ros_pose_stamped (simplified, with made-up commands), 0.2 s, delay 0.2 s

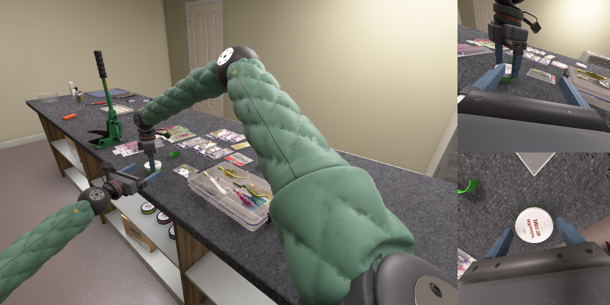R 952 -502 941, 0 1 -100, -88 48 1, 88. L 843 -413 990, 25 -97 0, -97 -25 0, 110. Camera 128 -75 1431, 59 -67 -45, -75 -66 1
right_pose: {position: {x: 0.9519, y: -0.5018, z: 0.9408}, orientation: {x: 0.509, y: -0.861, z: -0.004, w: 0.000}}
right_gripper: {position: 0.0880}
left_pose: {position: {x: 0.8428, y: -0.4126, z: 0.9896}, orientation: {x: 0.562, y: -0.432, z: 0.558, w: 0.432}}
left_gripper: {position: 0.1100}

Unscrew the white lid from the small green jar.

right_pose: {position: {x: 0.9514, y: -0.5009, z: 0.9379}, orientation: {x: 0.509, y: -0.861, z: 0.000, w: -0.001}}
right_gripper: {position: 0.0480}
left_pose: {position: {x: 0.8421, y: -0.4121, z: 0.9904}, orientation: {x: 0.562, y: -0.432, z: 0.558, w: 0.432}}
